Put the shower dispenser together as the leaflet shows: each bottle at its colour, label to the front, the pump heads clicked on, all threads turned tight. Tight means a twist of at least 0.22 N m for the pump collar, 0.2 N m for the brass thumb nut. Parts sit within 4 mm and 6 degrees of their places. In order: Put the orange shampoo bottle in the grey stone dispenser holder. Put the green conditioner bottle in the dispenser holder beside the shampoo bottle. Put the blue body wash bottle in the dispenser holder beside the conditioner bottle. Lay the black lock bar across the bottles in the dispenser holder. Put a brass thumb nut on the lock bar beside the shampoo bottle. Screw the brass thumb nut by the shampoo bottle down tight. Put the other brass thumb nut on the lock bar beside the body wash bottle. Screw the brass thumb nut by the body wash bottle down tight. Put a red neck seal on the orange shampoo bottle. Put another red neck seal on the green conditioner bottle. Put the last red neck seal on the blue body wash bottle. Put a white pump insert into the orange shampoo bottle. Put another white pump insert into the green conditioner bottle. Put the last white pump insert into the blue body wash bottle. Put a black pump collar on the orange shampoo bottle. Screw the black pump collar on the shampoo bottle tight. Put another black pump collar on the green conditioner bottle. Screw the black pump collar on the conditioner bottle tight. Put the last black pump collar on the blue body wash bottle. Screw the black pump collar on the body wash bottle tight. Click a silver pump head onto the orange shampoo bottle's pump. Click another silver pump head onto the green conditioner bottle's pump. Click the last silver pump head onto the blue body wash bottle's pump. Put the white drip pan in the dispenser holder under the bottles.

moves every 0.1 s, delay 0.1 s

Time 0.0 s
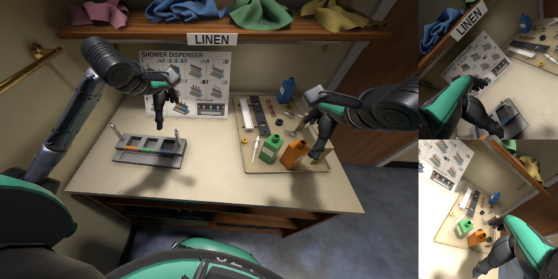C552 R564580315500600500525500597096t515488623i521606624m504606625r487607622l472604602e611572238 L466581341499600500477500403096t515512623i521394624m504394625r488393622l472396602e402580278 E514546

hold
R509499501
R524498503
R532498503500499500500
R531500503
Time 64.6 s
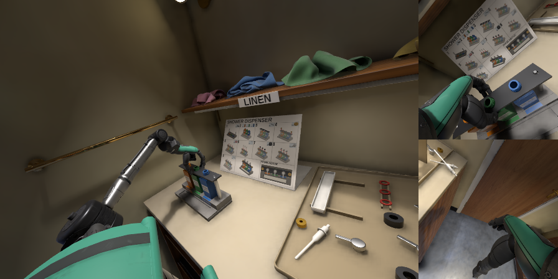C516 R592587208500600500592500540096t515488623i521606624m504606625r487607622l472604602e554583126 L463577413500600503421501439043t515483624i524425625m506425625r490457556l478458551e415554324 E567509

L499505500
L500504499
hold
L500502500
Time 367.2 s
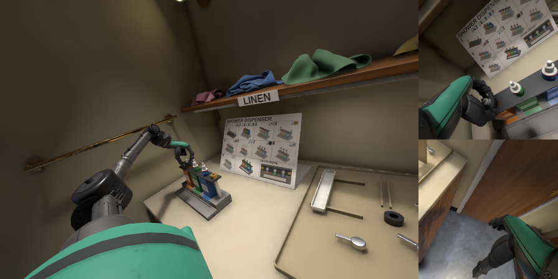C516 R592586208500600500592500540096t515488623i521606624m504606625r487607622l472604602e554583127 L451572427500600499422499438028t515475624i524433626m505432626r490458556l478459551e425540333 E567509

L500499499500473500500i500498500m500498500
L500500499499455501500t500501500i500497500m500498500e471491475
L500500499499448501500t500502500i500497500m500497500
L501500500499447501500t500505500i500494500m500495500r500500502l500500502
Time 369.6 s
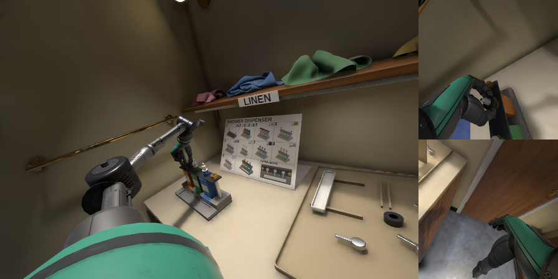C516 R592587208500600500592500540096t515488623i521606624m504606625r487607622l472604602e554583127 L451572427500600499573500432025t515473624i524433625m507432625r491460558l479460553e429534335 E567509

L500500499500515499500r499499499l500499499
L500500499500514499500
L500500500500514499500t502469487r500499499l500499499
L500500500500511500500
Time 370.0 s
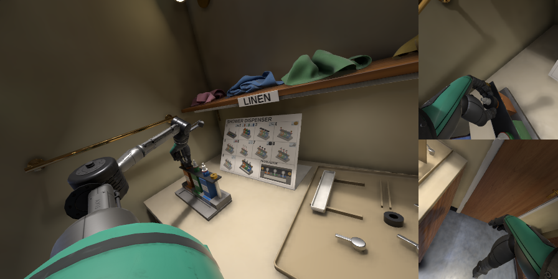C516 R592587208500600500592500540096t515488623i521606624m504606625r487607622l472604602e554583127 L451572427500600499558499418025t516473624i525433625m507432625r490459557l479459552e424531332 E567509

L501500500500507500500
L500500500500505500500r499499499l500499499
L500500500500505499500
L500499499500505499500
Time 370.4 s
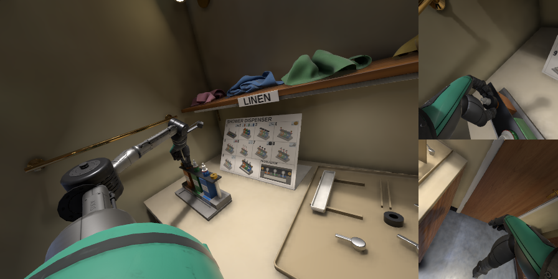C516 R592587208500600500592500540096t515488623i521606624m504606625r487607622l472604602e554583127 L451572427500600499550499414025t516473624i525434625m507432625r490458556l478458551e423531330 E567509

L500499499500506500500
L501500500500509500500
L501499500500512500500
L500499500500514499500
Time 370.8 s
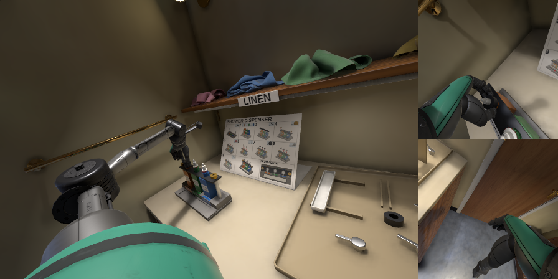C516 R592587208500600500592500540096t515488623i521606624m504606625r487607622l472604602e554583127 L451572427500600499540499408025t516473624i525434625m507432625r490458556l478458551e421530329 E567509

L500499500500514499500
L500499499500511500500
L501499499500507500500
L501499499500505500500
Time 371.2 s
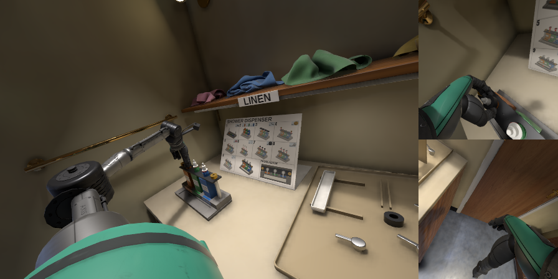C516 R592587208500600500592500540096t515488623i521606624m504606625r487607622l472604602e554583127 L451572427500600499526499403025t517473624i524433625m507432625r490458556l478458551e419530327 E567509

L500499500500498500500t500469488i497517494m499516494r500499500
hold
hold
hold
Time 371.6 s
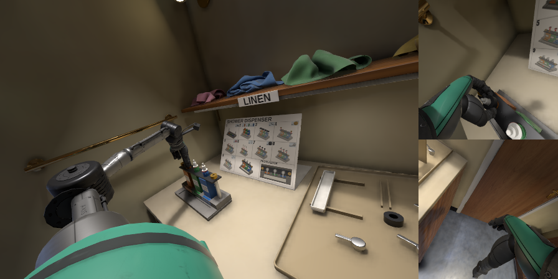C516 R592587208500600500592500540096t515488623i521606624m504606625r487607622l472604602e554583127 L451572427500600499528499404025t516473624i524434625m506432625r490457556l478458551e419530327 E567509

hold
L500499499500506500500
L500499499500512500500
L500499500500515500500
L500499499500499500500t499469488
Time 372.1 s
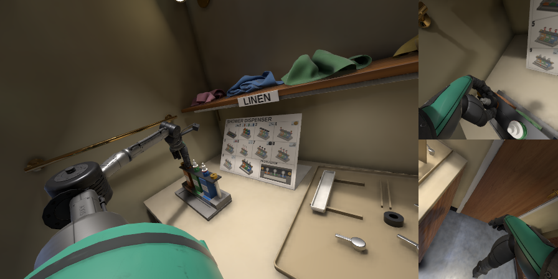C516 R592587208500600500592500540096t515488623i521606624m504606625r487607622l472604602e554583127 L451572427500600499518499402025t517473624i524433625m506433625r490457556l478458551e418531326 E567509

hold
hold
hold
hold
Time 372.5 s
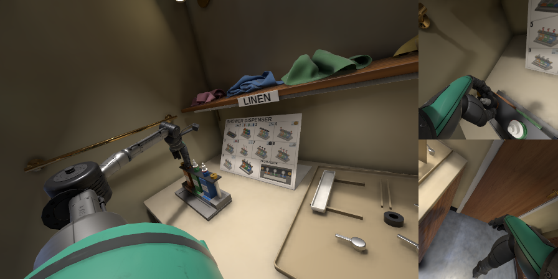C516 R592587208500600500592500540096t515488623i521606624m504606625r487607622l472604602e554583127 L451572427500600499521499402025t515473624i524434625m506432625r490457556l478458551e418530327 E567509

L500499500500505500500
L500499500500509500500
L500499499500512500500
L500499499500511500500t498468487
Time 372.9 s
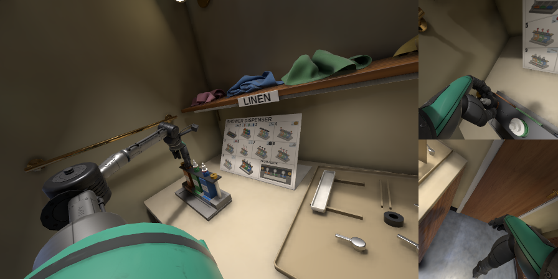C516 R592587208500600500592500540096t515488623i521606624m504606625r487607622l472604602e554583127 L451572427499600499512499401025t516473624i523433625m506433625r490457556l478458551e418531326 E567509

L500499500500508499500
hold
hold
hold
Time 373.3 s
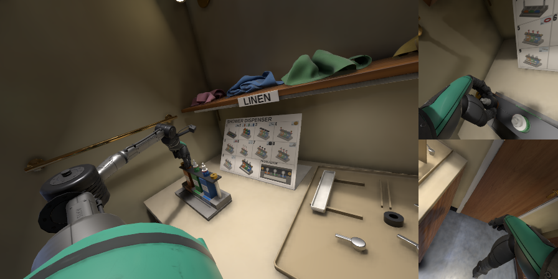C516 R592587208500600500592500540096t515488623i521606624m504606625r487607622l472604602e554583127 L451572427500600499506499400025t516473624i523433625m506433625r490457556l478458551e417531326 E567509

L500499499500505500500
L500499499500508500500
L500499499500507500500t496468487
hold
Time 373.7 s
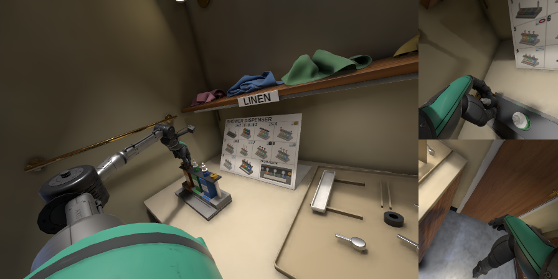C516 R592587208500600500592500540096t515488623i521606624m504606625r487607622l472604602e554583127 L451572427500600499499499400025t517473624i523433625m506433625r490457556l478458551e417531325 E567509

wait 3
Lt495468487m500515494
hold
L500498499
hold
Lt494469487
hold
Lt497476492i499513496m500511496
Lt498492498i500504499m500504499
Lt500501500i500499500m500499500
Li500499500m500499500
Lt499502500i500499500m500498500
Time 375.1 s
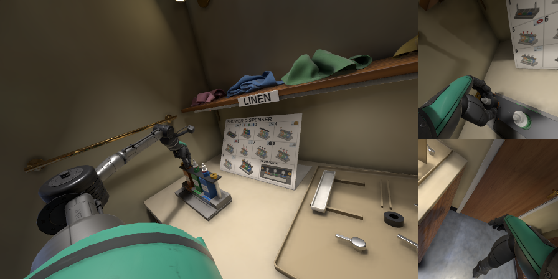C516 R592587208500600500592500540096t515488623i521606624m504606625r487607622l472604602e554583127 L451572427500600499498499400029t518475624i524431625m506431626r490457556l478458551e417531325 E567509

Lt499502500i500498500m500498500
Lt499506500i500495500m500495500r500501501l500501501
Lt499505500i500495500r500503503
Lt499503500i500497500r500502506l501502505
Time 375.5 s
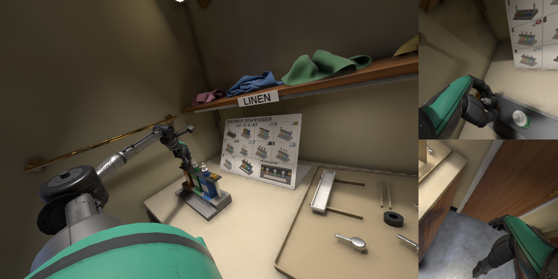C516 R592587208500600500592500540096t515488623i521606624m504606625r487607622l472604602e554583127 L451572427500600499498499400038t516480624i524426625m506426626r490459557l478459551e417532325 E567509

Lm500500499l501501503
Lt499500500i500501500r500500503l501501506
Lr500500502l500501504
Lr500500502l500501504
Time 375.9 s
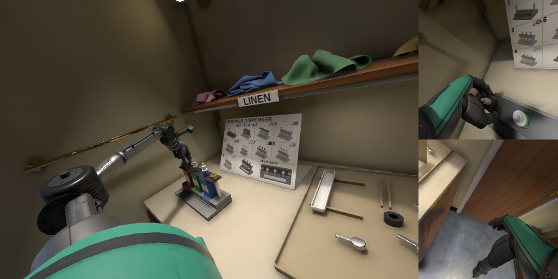C516 R592587208500600500592500540096t515488623i521606624m504606625r487607622l472604602e554583127 L451572427500600499498499400039t515481624i524426625m506426625r490460563l479461558e417532325 E567509

Lr500500502
Lr500500502
Lr500500502
hold
hold
L500500500
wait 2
L502487500t500503500i500497500m500497500
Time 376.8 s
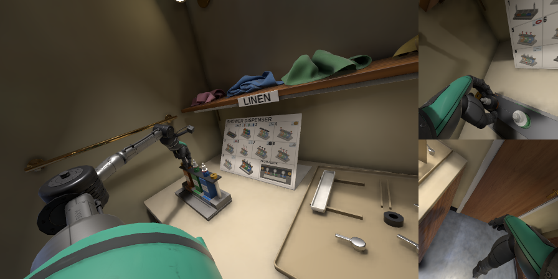C516 R592587208500600500592500540096t515488623i521606624m504606625r487607622l472604602e554583127 L451572427500600499498499400039t515481624i524426625m506426625r490460566l478461559e417532325 E567509

L506473498500501500500
L520466493500502500500t500502500
L536467488500503500500
L551474484500504500500
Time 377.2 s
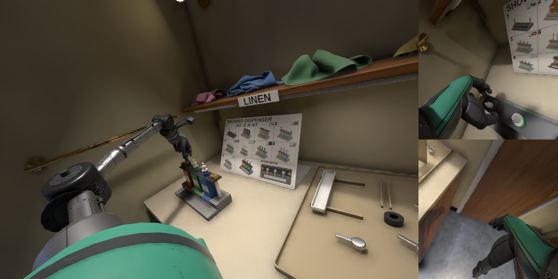C516 R592587208500600500592500540096t515488623i521606624m504606625r487607622l472604602e554583127 L458560425500600499496499400044t515483624i524424625m506424625r490460566l478461559e419530327 E567509

L559481482500504500500
L562490478500505500500
L561496475500505500500
L559503471500506500500
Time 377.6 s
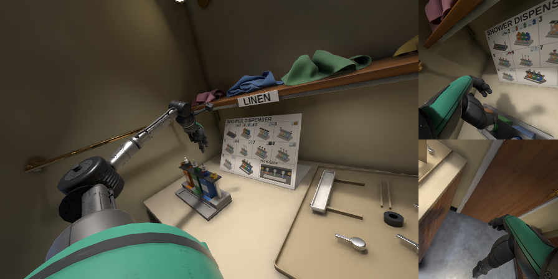C516 R592587208500600500592500540096t515488623i521606624m504606625r487607622l472604602e554583127 L483555416500600500489500401044t515483624i524424625m506424625r490460566l478461559e424531332 E567509

L558507469500506500500
L555512466500506500500
L554514465500506500500
L553516463500506500500
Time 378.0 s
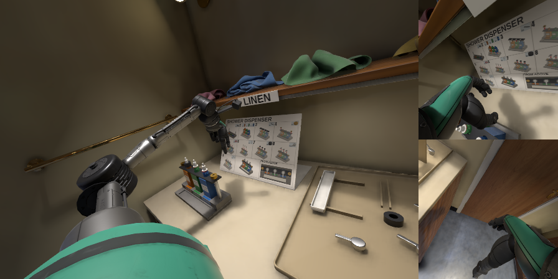C516 R592587208500600500592500540096t515488623i521606624m504606625r487607622l472604602e554583127 L506560403499600500481500402044t515483624i524424625m506424625r490460566l478461559e430533336 E567509

L553517463499507500500
L551519462499507500500
L550520462500507500500
L549521461500507499500
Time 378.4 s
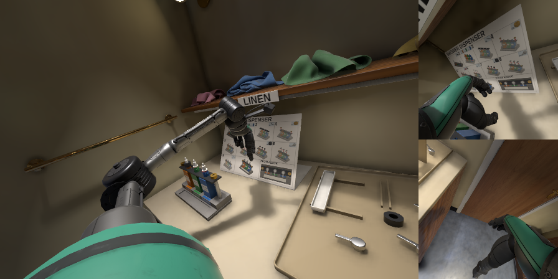C516 R592587208500600500592500540096t515488623i521606624m504606625r487607622l472604602e554583127 L527567388499600500472500404044t515483624i524424625m506424625r490460566l478461559e440540341 E567509

L549522461500506499500
L549522461500506500500e537524510
L549522461500506500500
L548522460500506500500
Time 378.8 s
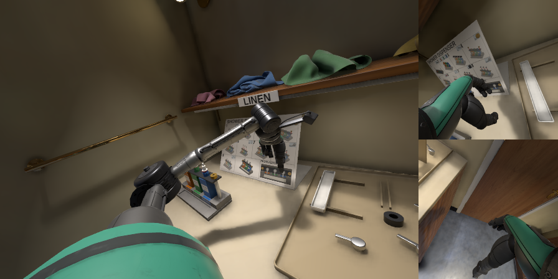C516 R592587208500600500592500540096t515488623i521606624m504606625r487607622l472604602e554583127 L547576372499600500464500407044t515483624i524424625m506424625r490460566l478461559e455549345 E567509

L548523460500506500500
L548523460500506500500
L548522460500505499500
L548523460500504499500
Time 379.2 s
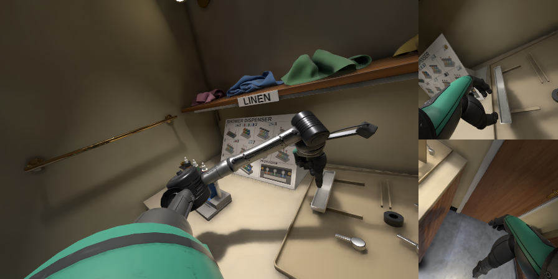C516 R592587208500600500592500540096t515488623i521606624m504606625r487607622l472604602e554583127 L569587353500600500456500410044t515483624i524424625m506424625r490460566l478461559e474559345 E567509

L548522460500504499500
L546521461500503500500e546513485
L542519464500502500500e542509483
L533514472
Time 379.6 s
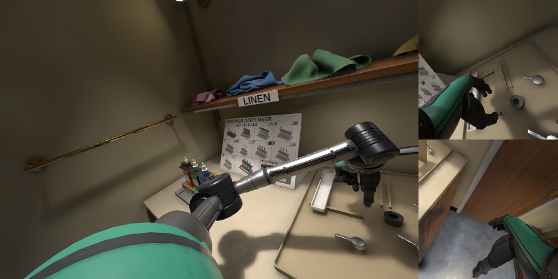C516 R592587208500600500592500540096t515488623i521606624m504606625r487607622l472604602e554583127 L585594340499600500453500412044t515483624i524424625m506424625r490460566l478461559e493565338 E567509

L522510480
L511505490
hold
hold
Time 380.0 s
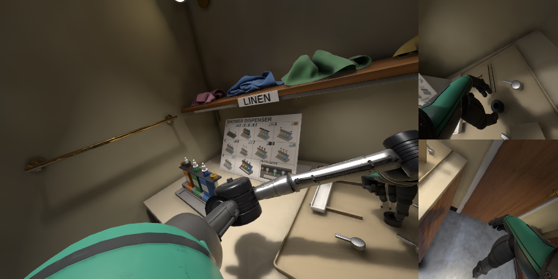C516 R592587208500600500592500540096t515488623i521606624m504606625r487607622l472604602e554583127 L591597335499600500452500412044t515483624i524424625m506424625r490460566l478461559e499567335 E567509

L499500499
hold
L499505500
L499513500499500499500
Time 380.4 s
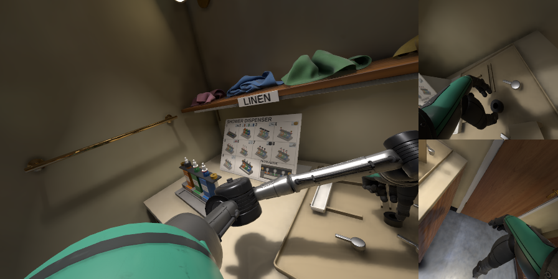C516 R592587208500600500592500540096t515488623i521606624m504606625r487607622l472604602e554583127 L591598334500600500452500412044t515483624i524424625m506424625r490460566l478461559e499567335 E567509

L498519499
L499519499
L499513500
L500507500
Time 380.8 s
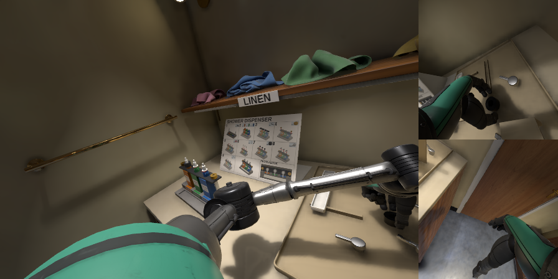C516 R592587208500600500592500540096t515488623i521606624m504606625r487607622l472604602e554583127 L591605334500600500452500412044t515483624i524424625m506424625r490460566l478461559e497570335 E567509

hold
hold
Lt500494500i500506500m500505500
Lt500488500i500512500m500510500
Lm500511500
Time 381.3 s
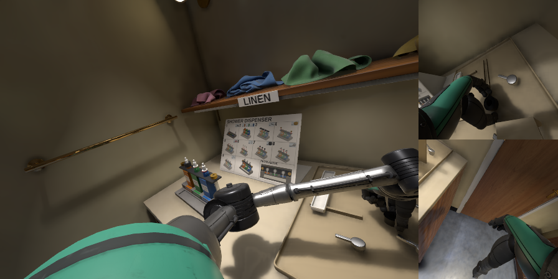C516 R592587208500600500592500540096t515488623i521606624m504606625r487607622l472604602e554583127 L591606334500600500452500412038t515480624i524427626m506426625r490460566l478461559e497570335 E567509

Lt500496500i500502500m500501500
Lt501491498i499503499m500501499r500500498l501499498
Lt501484496i499506498m500504498r500500497
Lm500506498r500500497l501500497
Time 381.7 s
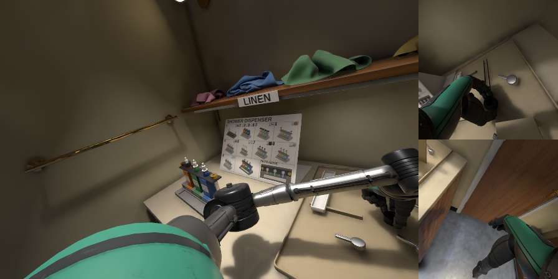C516 R592587208500600500592500540096t515488623i521606624m504606625r487607622l472604602e554583127 L591606334500600500452500412028t515474624i524431626m506430625r490460565l479460558e497570335 E567509

Lt501484496i499510497m500509497r500500497l501500498
Lt502485496r500500497l500500498
Lr500500497l500500498
Lt502484496r500500497l500500498
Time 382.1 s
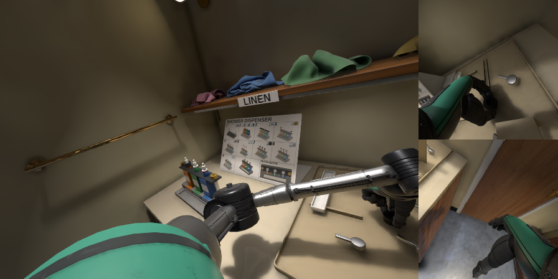C516 R592587208500600500592500540096t515488623i521606624m504606625r487607622l472604602e554583127 L591606334500600500452500412026t515474624i524433625m507431625r490460561l479460555e497570335 E567509

L499497500
L499485500r500499497l500499498
L500471500
L500457500e507483503
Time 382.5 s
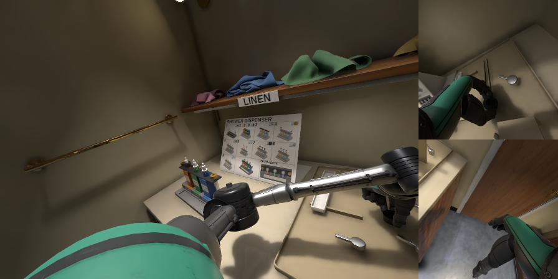C516 R592587208500600500592500540096t515488623i521606624m504606625r487607622l472604602e554583127 L591602334501600499452500412027t515474624i524433625m507431625r490460558l478460553e498569335 E567509

L497451500r500499499l500499498e507480503
L487457503500498500500e499483506
L474470506500495500500
L456486511500491501500t503483496r499499499
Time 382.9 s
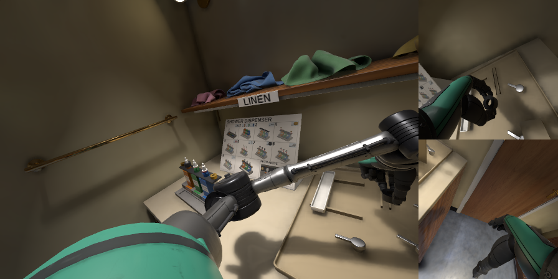C516 R592587208500600500592500540096t515488623i521606624m504606625r487607622l472604602e554583127 L588585335501600500454500411026t515474624i524433625m507431625r490458557l478459551e497562338 E567509

L443497514500489501500
L435505516500487501500
L434508516500485501500
L433506516500483501500e442486511
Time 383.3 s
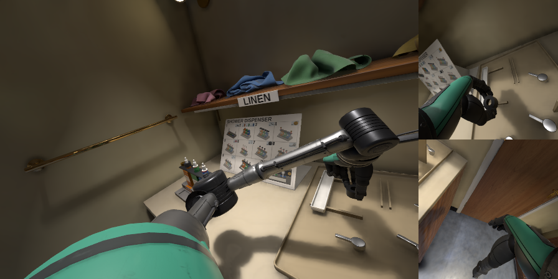C516 R592587208500600500592500540096t515488623i521606624m504606625r487607622l472604602e554583127 L562584341501600500471500404026t516474624i524433625m507432625r489458556l478458551e477562344 E567509

L433501516500482501500
L433494515500482501500
L434488513499481501500
L435482512499480501500
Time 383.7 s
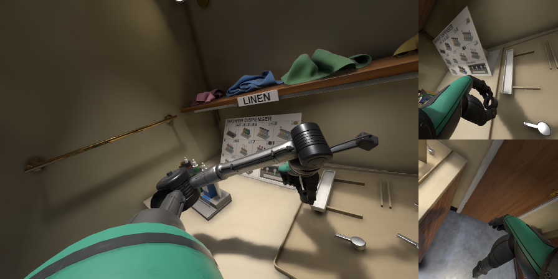C516 R592586208500600500592500540096t515488623i521606624m504606625r487607622l472604602e554583127 L535582347501600500496500400026t516474624i524433625m507432625r489458556l478458551e453551345 E567509

L436476512499479501500
L438472514500479501500
L440470515500479501500
L441469516499479501500e455453463
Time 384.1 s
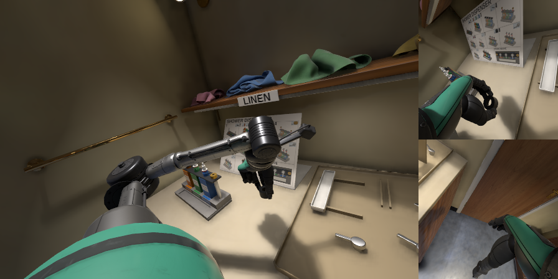C516 R592587208500600500592500540096t515488623i521606624m504606625r487607622l472604602e554583127 L510571353501600501524500403026t516474624i524433625m507432625r489458556l478458551e431532336 E567509

L442468517499478501500e459446454
L445465520499478501500e468441447
L449463524500479501500e480452451
L457461532500481500500e491470469
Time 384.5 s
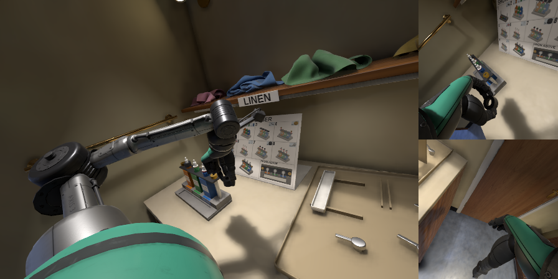C516 R592587208500600500592500540096t515488623i521606624m504606625r487607622l472604602e554583127 L488558361501600500552500415026t516474624i524433625m507432625r489458556l478458551e418511317 E567509

L464461540500481500500
L475463550500481500500e515484504
L485468555500482501500e529479511
L493475560500484501500e537483519
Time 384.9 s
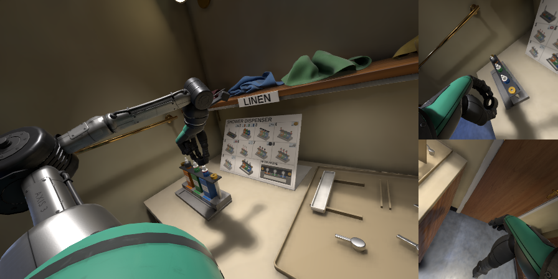C516 R592587208500600500592500540096t515488623i521606624m504606625r487607622l472604602e554583127 L477543379501600500572499431026t516474624i524433625m507432625r489458556l478458551e423504316 E567509

L494485561500485500500e540487521
L488505559501486500500e534494520
L480523554501488500500e524505520
L474538544501491500500e510515519
